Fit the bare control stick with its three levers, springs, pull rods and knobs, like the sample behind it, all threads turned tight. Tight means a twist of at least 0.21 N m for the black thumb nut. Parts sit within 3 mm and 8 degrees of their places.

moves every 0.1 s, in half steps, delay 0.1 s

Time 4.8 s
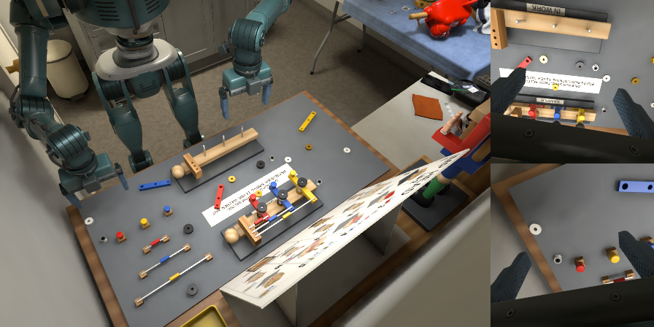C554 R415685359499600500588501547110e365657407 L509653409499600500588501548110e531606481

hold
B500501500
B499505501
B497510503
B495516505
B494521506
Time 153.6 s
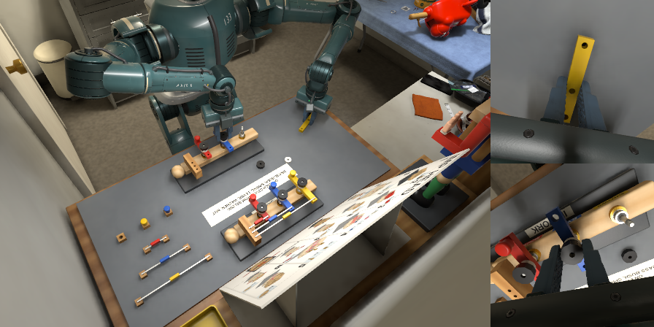C554 R492688414500600500597500523025e428607386 L567709452500600500416500555015e596645521

R500502500500618500500e506472516
R502502501500610500500
R502502501500572500500
hold
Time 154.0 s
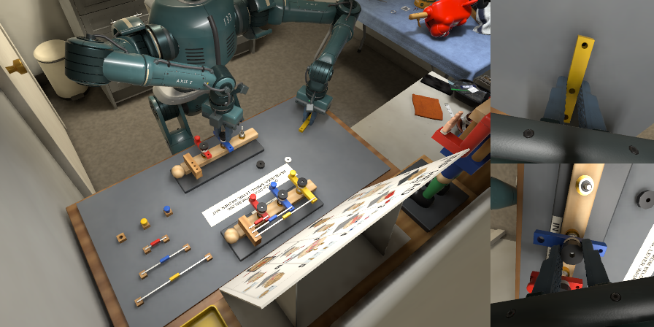C554 R492688414500600500587500450025e429601389 L567709452500600500416500555015e596645521

hold
hold
R500500500500500500500
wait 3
R502500501500450500510
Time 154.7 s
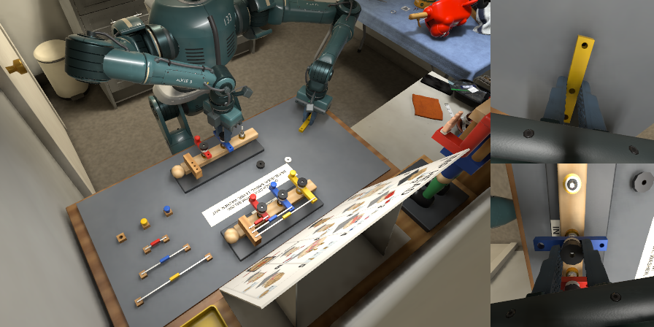C554 R492688414500600500574500433025e429600389 L567709452500600500416500555015e596645521

R502502501501402498508
R500502500501382498500e494526486
R500500500500382500500
R500498500500382500500
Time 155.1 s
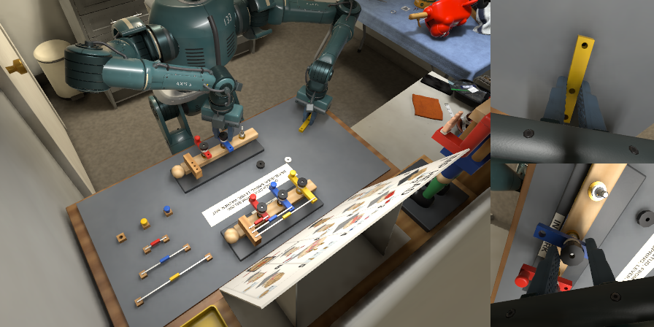C554 R492688414500600500596500472033e428605387 L567709452500600500416500555015e596645521

R500500500500382500500e497524489
R500502500500382500500
R500500500498382499500
R501500498500382500500e497520491
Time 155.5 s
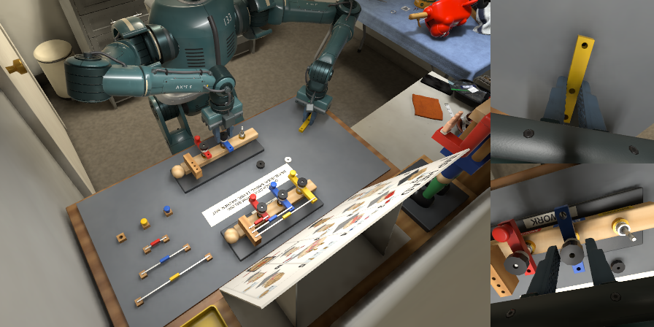C554 R492688414500600500577500564033e427610384 L567709452500600500416500555015e596645521

R500500500500382500500
R502500501500380500500e500516494
R500502500500382500500
R500500500500382500500
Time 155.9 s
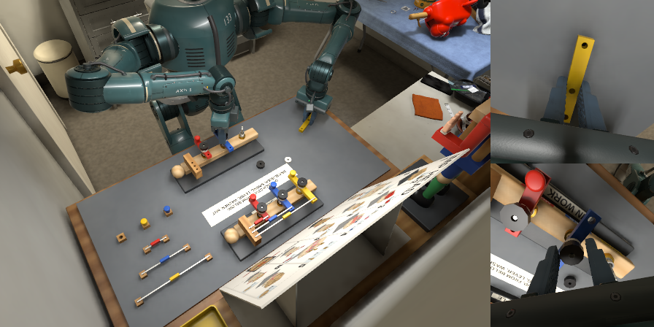C554 R492688414500600500500500600033e427614382 L567709452500600500416500555015e596645521

R500500500500382500500e499514496
R500500500500382500500
R500500500498382499500
R500500500500382500500e501512496
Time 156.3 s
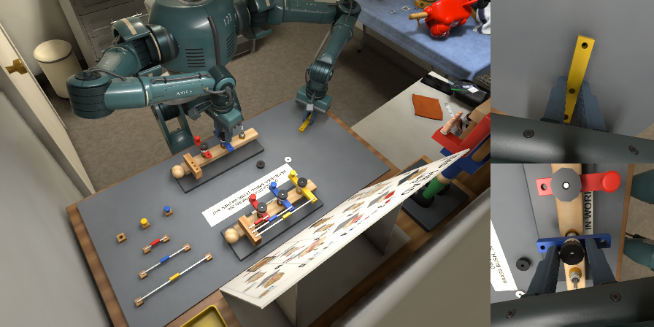C554 R492688414500600500424500565033e427618381 L567709452500600500416500555015e596646521

R500500500500382500500
R502500501500382500500
R502500501500382500500e501512496
R501500498500382500500
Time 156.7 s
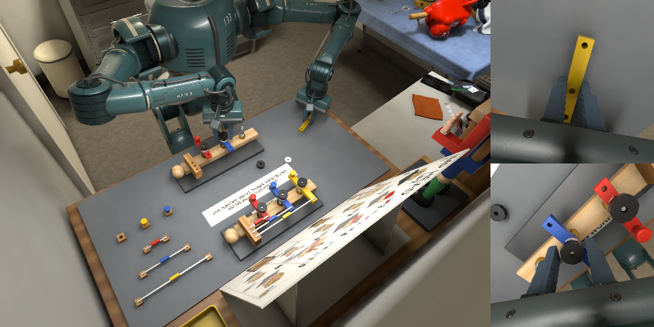C554 R492688414500600500401500483033e427621380 L567709452500600500416500555015e596645521

R500500500501382498500
R500502500501382498500e497512497
R500500500500382500500
R500500500500382500500
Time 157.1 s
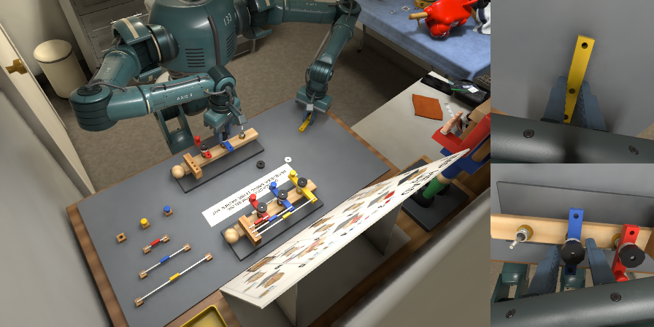C554 R492688414500600500449500414033e426624379 L567709452500600500416500555015e596645521

R500500500500390500500e501510498
R501500498500430500500
R500500500500472500500
hold
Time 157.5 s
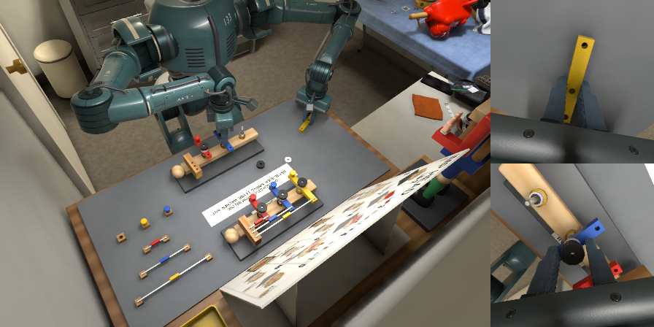C554 R492688414500600500519500402033e426626379 L567709452500600500416500555015e596645521

hold
R500500500500550500467
R500500500500598500500
R500500500500616500500e501482504
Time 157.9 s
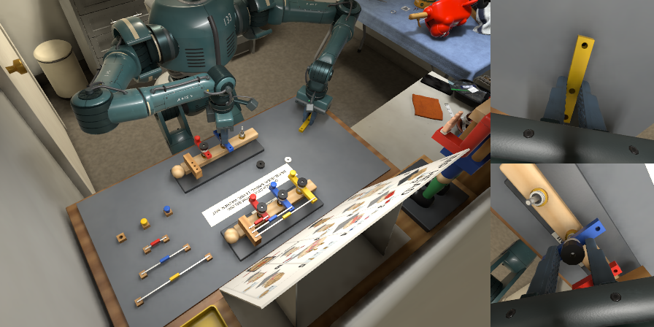C554 R492688414500600500508500400033e426626379 L567709452500600500416500555015e596645521

R500500500500616500500
R500502500500618500500
R500502500500620500500e499490502
R500502500500620500500
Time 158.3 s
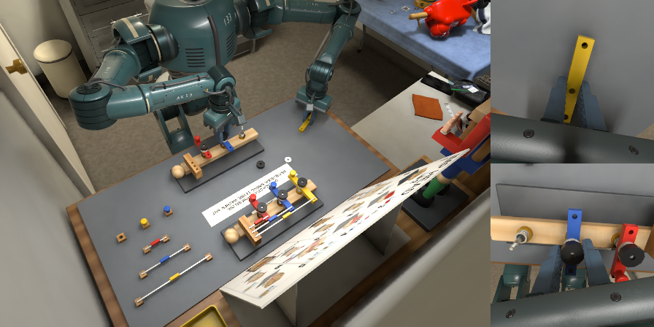C554 R492688414500600500438500421026e426623379 L567709452500600500416500555015e596645521

R501502502500618500500e505482506
R501502502502618501500
R502502501502616501500
R502502501502618501500e503484505
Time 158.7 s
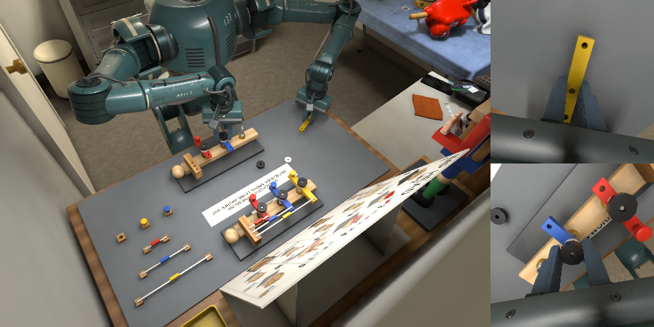C554 R492688414500600500400500509026e426620380 L567709452500600500416500555015e596645521

R502502501500618500500
R502502501500618500500
R502502501500618500500e504480507
R502502501500618500500
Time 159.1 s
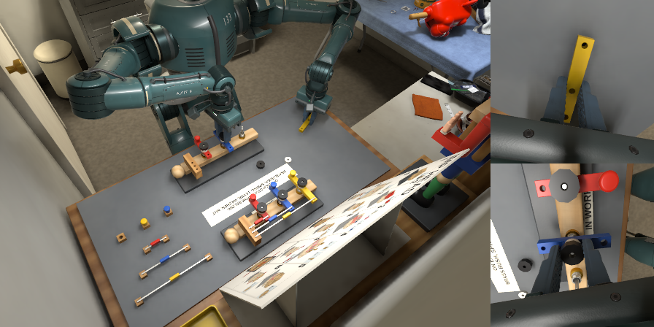C554 R492688414500600500433500575026e427617381 L567709452500600500416500555015e596645521

R502502501500618500500
R502502501500618500500e504480507
R502502501500618500500
R502502501501620498500
